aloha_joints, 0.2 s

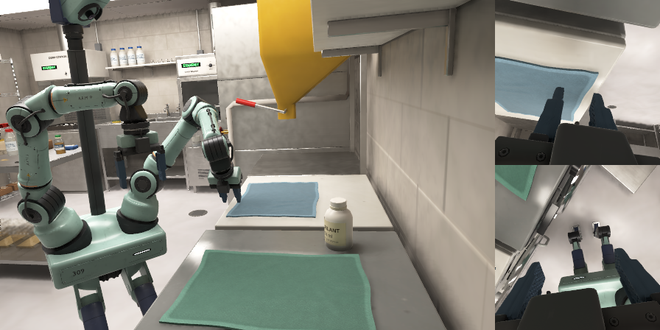R joints -47 22 1 75 -21 91 48, 293 49 1065, 0 0 -100, 0 -100 0, 94. L joints 49 17 62 102 -52 100 -21, 255 336 937, -39 40 -83, -72 -70 0, 36. Torso joints 246. Camera 1209 -227 1294, -81 54 -22, 56 82 -7
[0.862, 0.302, 1.076, 1.772, -0.915, 1.749, -0.374, 0.38, -0.824, 0.392, 0.025, 1.304, -0.367, 1.597, 0.837, 1.00, 0.246]

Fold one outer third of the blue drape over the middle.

[0.881, 0.294, 1.074, 1.798, -0.914, 1.723, -0.372, 0.38, -0.824, 0.391, 0.025, 1.305, -0.367, 1.597, 0.837, 1.00, 0.246]
